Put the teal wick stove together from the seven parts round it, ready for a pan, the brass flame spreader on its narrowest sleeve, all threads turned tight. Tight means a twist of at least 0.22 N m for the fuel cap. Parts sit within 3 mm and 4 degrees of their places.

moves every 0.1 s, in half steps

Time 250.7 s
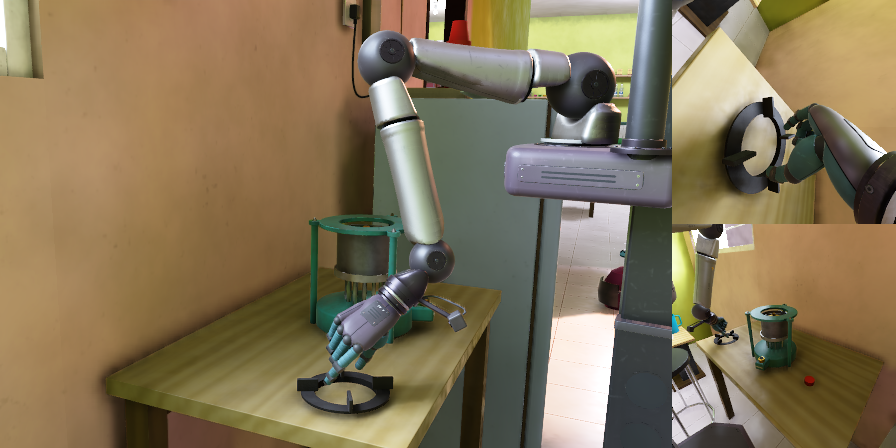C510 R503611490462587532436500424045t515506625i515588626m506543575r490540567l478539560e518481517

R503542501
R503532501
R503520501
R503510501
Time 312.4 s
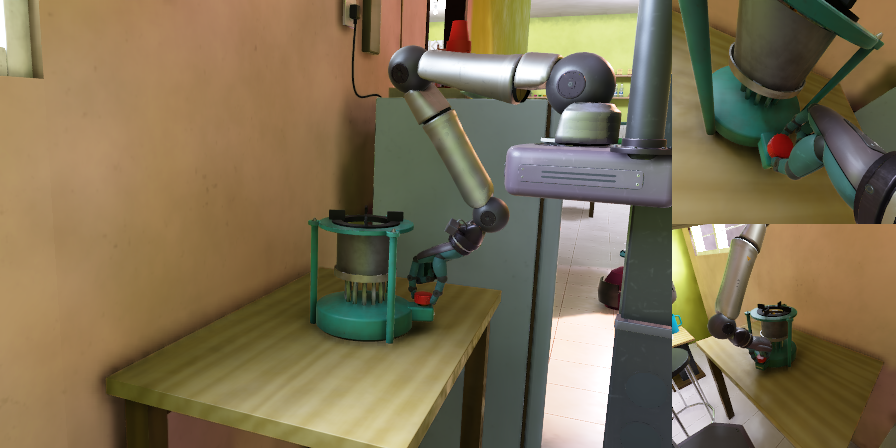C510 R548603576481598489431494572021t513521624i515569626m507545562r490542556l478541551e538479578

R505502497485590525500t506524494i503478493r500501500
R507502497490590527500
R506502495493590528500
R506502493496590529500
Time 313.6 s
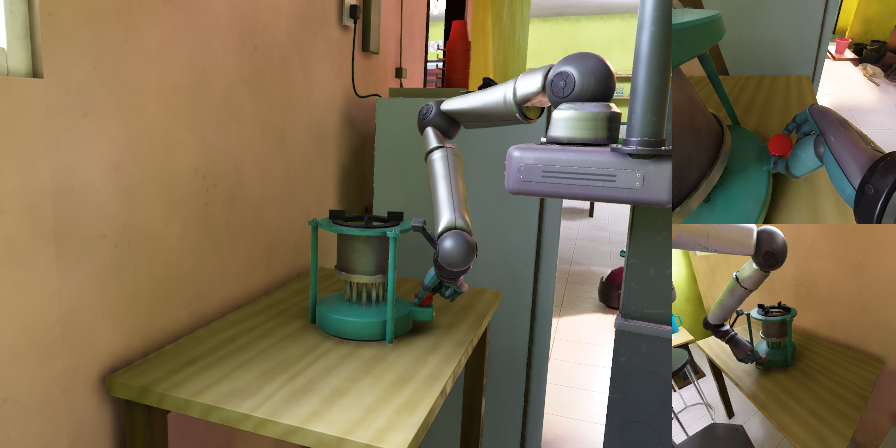C510 R549603575457579545568495574021t515522624i515570626m507545562r490543556l478541551e555507593

R499500498504516505500
hold
hold
hold
Rt503513497i502487497
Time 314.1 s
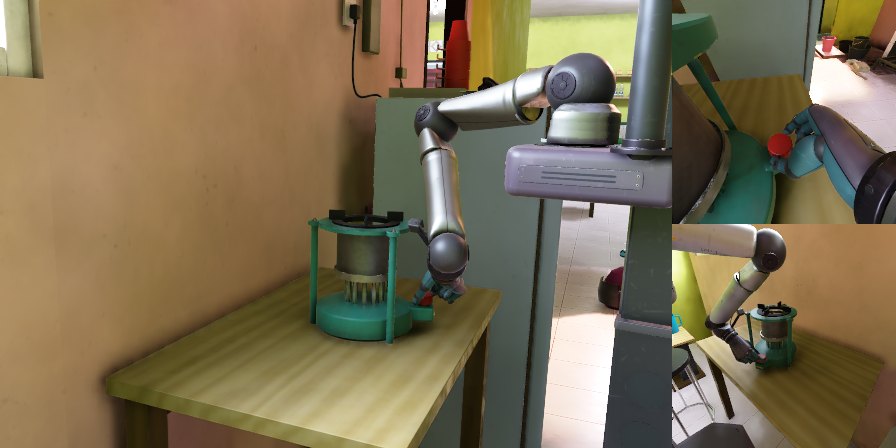C510 R549603575459577549573495568022t515521624i515571626m507545562r490543556l478541551e554507592

Rt500501500i500499500
Rt500498500i500502500
Rt500496500i500504500
Rt500491500i500509500m500499502r500499502l500499501
Ri500509500m500499506r500497503l500499503
Rt500496500i500505500m500500507r500498506l501498506
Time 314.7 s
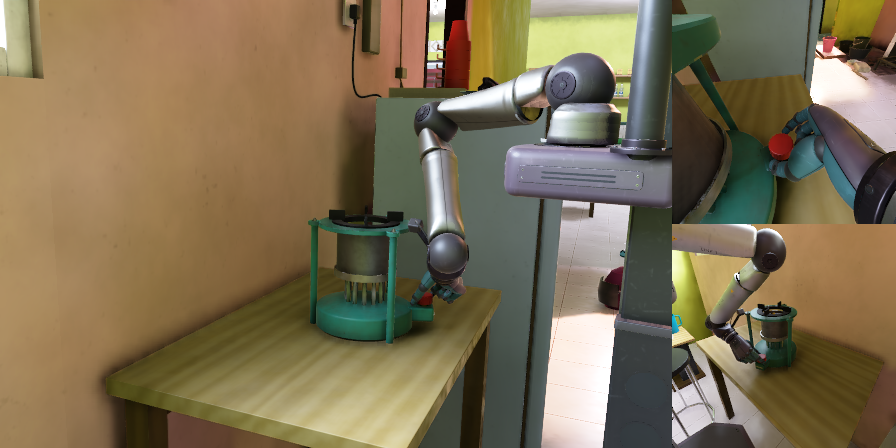C510 R548603575459577549573495568033t514514625i515579626m507544565r490542558l478541552e554507592

Rm500500506r500499504
R503498501499492498500m500500506r500500503
R503498501496478495500r500500502l500500502
R504496505492456488500t500501500r500500502l500500502
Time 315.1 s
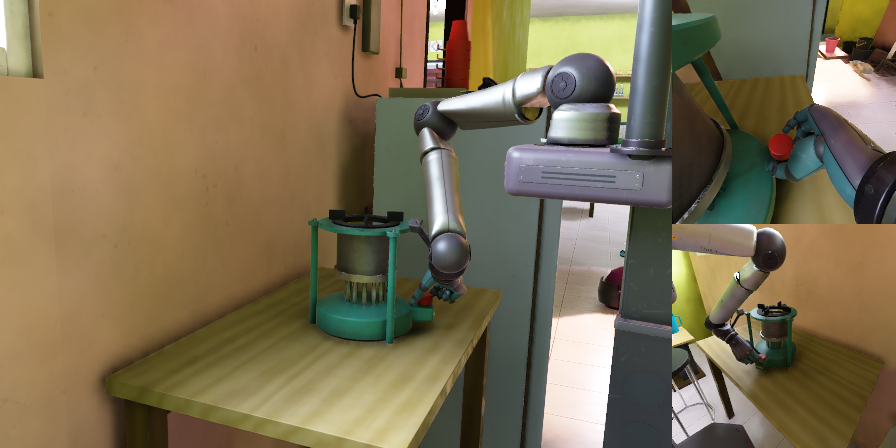C510 R548603575458578547570495572034t515513624i515580626m507544573r490540562l479539557e553506592

R503496507489428481500m500500501r500500502
R502494510488408475500r500500502l500500502
R502494510488396470500r500500502
R500494509493394466500
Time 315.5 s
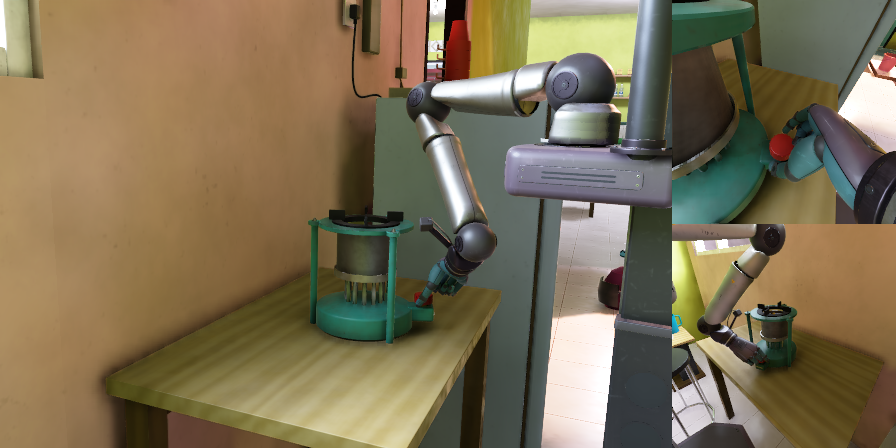C510 R548603576452586520528494596034t515514625i515580626m507544574r490540565l478539559e548495589

R499496507499394465500
R496496506506394466500
R495496504511392468500
R496496502518392472500
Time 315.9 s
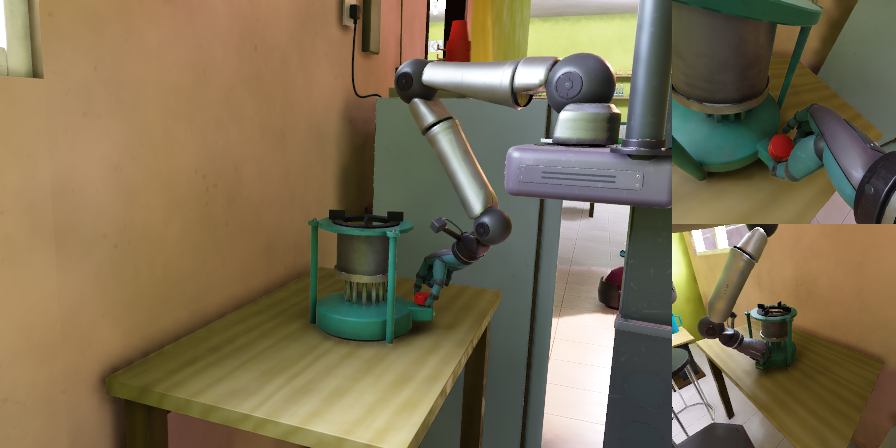C510 R548603576466594495466493594034t515514625i515580626m507544574r490540566l478539559e540484582

R496496500524394475500
R496498497528394480500
R496498497531394485500e453518434
R497498495531394490500
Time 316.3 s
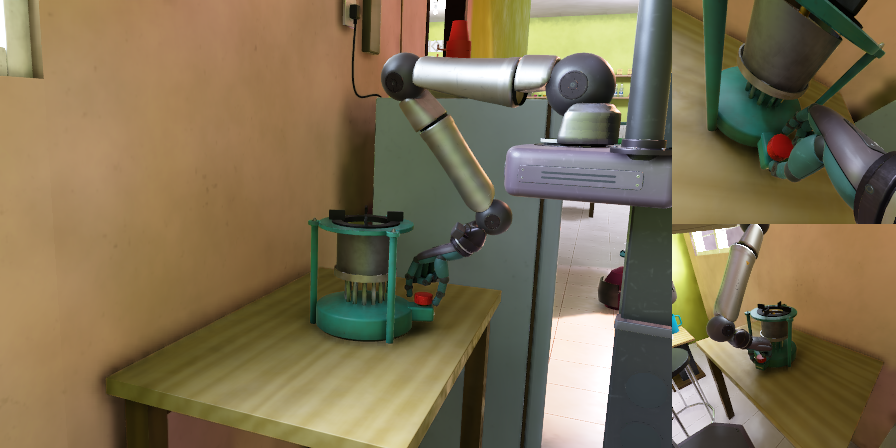C510 R548603576484598494416489554034t515514625i515580626m507544574r490540566l478539559e532484571

R499498494531394492500
R502500495532396494500e462540429
R502500495531396496500
R504500494533396500500
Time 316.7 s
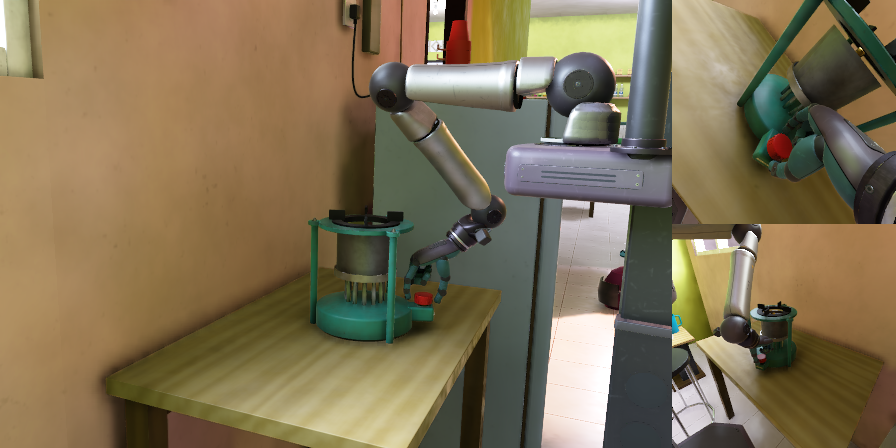C510 R548603575488599505401489493034t515514625i515580626m507544574r490540566l478539559e525490559

R505500496533394504500
R505500497533394509500e485562441
R508502498528394513500
R508502498526394518500e499556470
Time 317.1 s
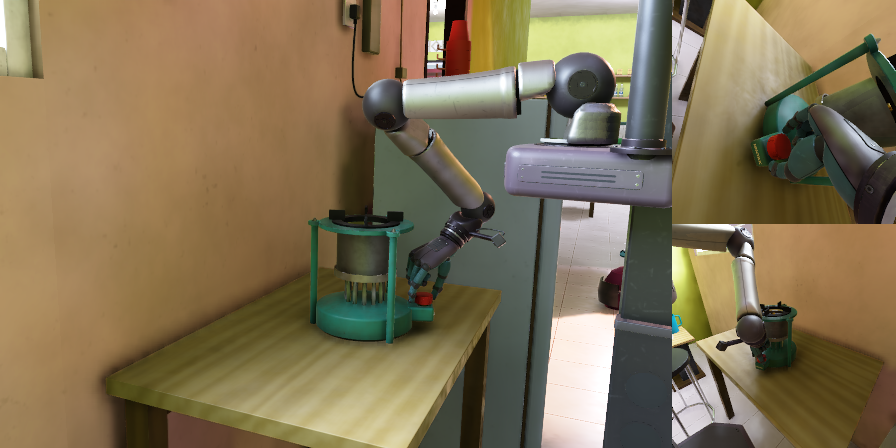C510 R548603575479597514425493435034t515514625i515580626m507544574r490540566l478539559e522500549

R512502501522394523500e509524514
R511500504516402525500e513502536
R509500505510418522500e513484547
R505500506506442517500e507488530
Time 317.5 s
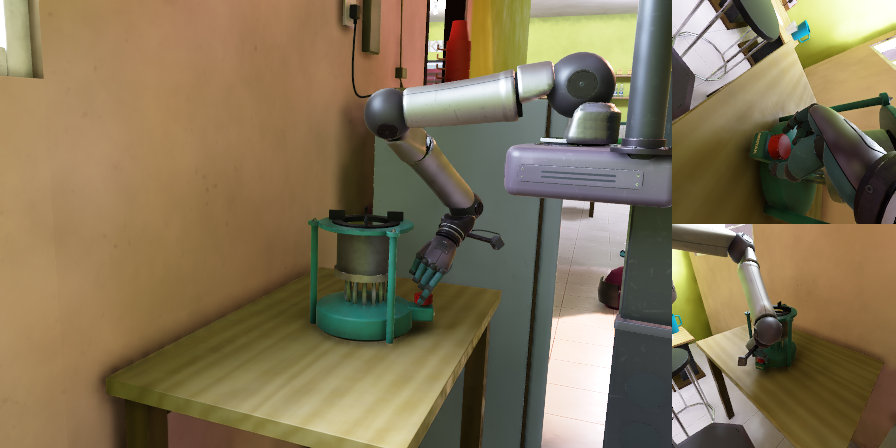C510 R548603575460591506474495404034t515514625i515580626m507544574r490540566l478539559e524502552

R504500503502464510500
R503500501501480506500
hold
hold
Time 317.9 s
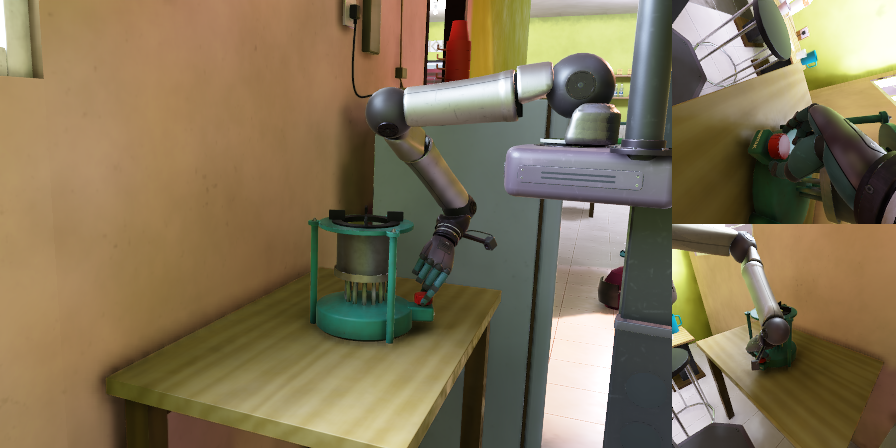C510 R548603575454589500491495401034t515514625i515580626m507544574r490540566l478539559e524502554

hold
Rt500505500i500495500
hold
Ri500494500
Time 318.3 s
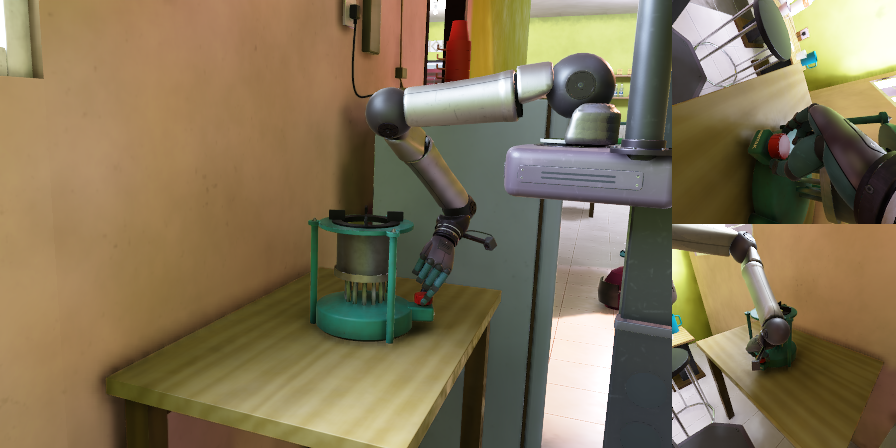C510 R548603575454589500491495401027t515518625i515576626m507544574r490540566l478539559e524502554

Rt500504500i500493500
Rt500504500i500493500
Rt500504500i500493500
Rt500502499i500495499
Rt501511498i502487497m500500499r500500499l501500499
Rt502520495i503479493m500500497r500500497l501500497
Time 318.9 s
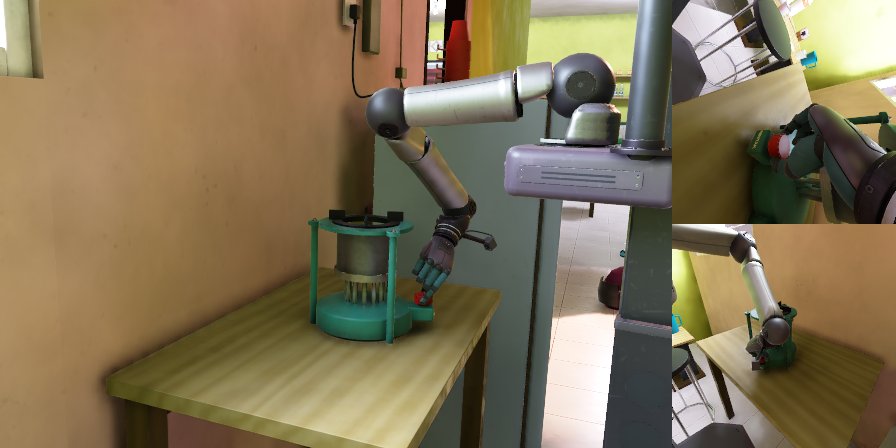C510 R548603575454589500491495401021t515521624i515569626m507544573r490540565l479539559e524502554

Rt502523494i503476492
R503498501500502500500t502523494m500500497r500500497l501500497
R503498501498512496500t502524494m500500497r500500497l500500498
R502498499498528492500m500500497l500500498
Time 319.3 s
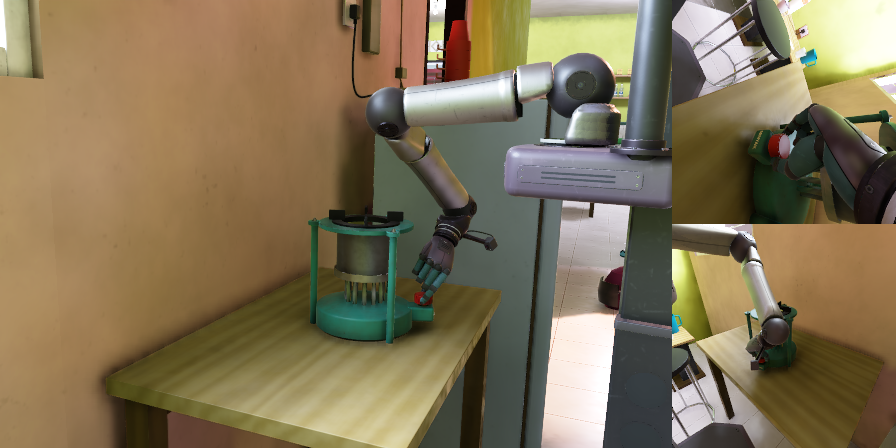C510 R548603575455589501487495401020t514521624i514569625m507544569r490540561l479539555e524502554

R500496496495552485500m500500497r500500497l500500498
R497496495494572478500
R496496495489586477500m500500497r500501497l500501498
R496496495485592478500
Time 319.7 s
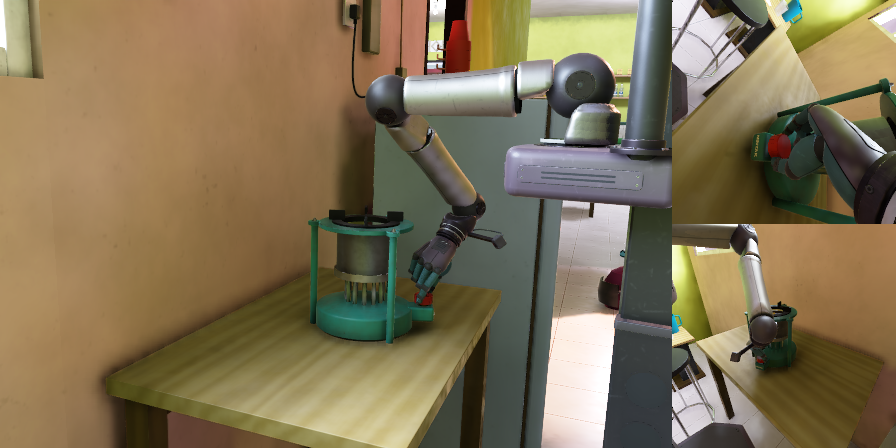C510 R548603575470594513448495415020t514521624i514569625m507544566r491541558l479540553e524496556

R496496497482592480500i504477493m500500497l500501498e504452518
R496498497480592481500m500501498r499501498
R495498498477592484500
R497498499474592488500
